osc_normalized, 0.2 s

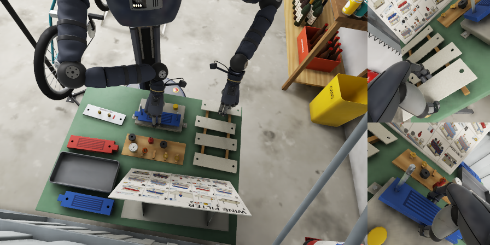R 430 -12 838, 0 0 -100, 93 -36 0, 49, tips 14 15 124, 24 78 125, 6 79 125, -10 43 56, -22 42 51. L 428 291 846, 0 0 -100, -92 38 0, 50, tips 15 -16 124, 23 -81 126, 6 -81 125, -10 -43 57, -22 -42 52. Camera 892 -66 1751, -41 16 -90, 21 97 8

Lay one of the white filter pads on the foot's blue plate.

[-0.003, 0.004, -0.002, 0.000, 0.000, 0.000, 0.29, 0.000, 0.000, 0.000, 0.000, 0.000, 0.000, 0.000, 0.000, 0.000, 0.000, 0.000, 0.000, 0.000, 0.000, 0.000, 0.000, 0.000, 0.000, 0.000, 0.000, 0.000, 0.27, 0.000, 0.000, 0.000, 0.000, 0.000, 0.000, 0.000, 0.000, 0.000, 0.000, 0.000, 0.000, 0.000, 0.000, 0.000]
